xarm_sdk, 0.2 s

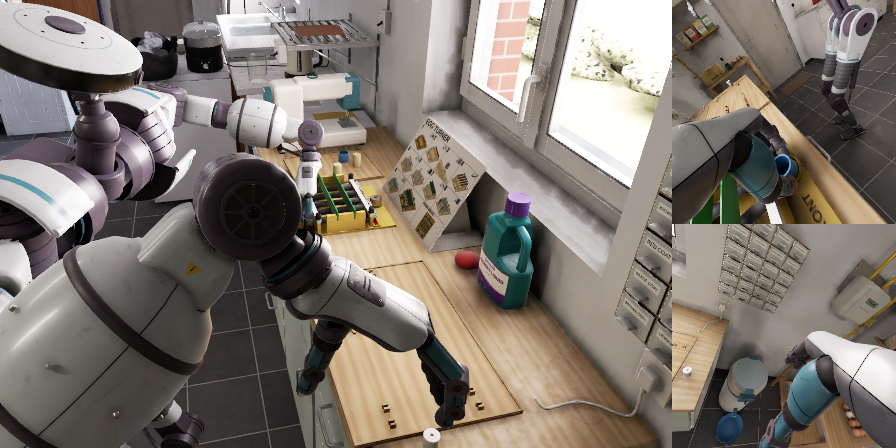R 622 -423 478, 0 0 -100, 100 0 0, 119, tips 21 -14 152, 30 130 154, 6 130 155. L 304 630 43, -1 1 -100, -21 98 1, 32, tips 22 -31 153, 30 -83 154, 5 -83 154. Base. Camera 644 -823 922, -14 84 -52, 99 17 1
right.set_servo_cartesian([621.9, -423.5, 478.2, -179.9, -0.2, 90.0])
right.set_gripper_position(850)
right.move_thumb(21.3, -13.5, 151.9)
right.move_index(29.9, 129.6, 153.6)
right.move_middle(5.8, 130.3, 154.5)
left.set_servo_cartesian([304.1, 630.0, 42.8, 179.5, -0.6, -168.1])
left.set_gripper_position(226)
left.move_thumb(21.6, -31.2, 152.9)
left.move_index(29.8, -83.2, 154.4)
left.move_middle(5.4, -83.1, 153.9)
base.move(0.0, 0.0, 0.0)

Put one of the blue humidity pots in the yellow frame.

right.set_servo_cartesian([621.9, -423.3, 478.2, -179.9, -0.2, 90.0])
right.move_thumb(21.3, -13.4, 152.0)
right.move_index(30.0, 129.5, 153.6)
right.move_middle(5.7, 130.2, 154.5)
left.set_servo_cartesian([304.2, 630.3, 42.4, 179.5, -0.6, -168.1])
left.set_gripper_position(237)
left.move_thumb(21.5, -30.9, 152.9)
left.move_index(30.0, -83.8, 154.5)
left.move_middle(5.5, -84.0, 153.9)
base.move(0.0, -0.1, 0.0)
